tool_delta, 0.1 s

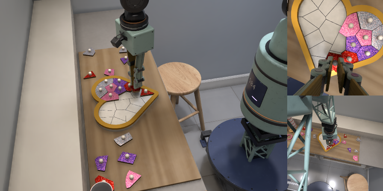R -33 700 802, 0 100 0, -51 0 86, 11. Base. Camera 783, -1 70 72, 100 1 0

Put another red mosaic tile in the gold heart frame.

R500500500500500500489 B500500500
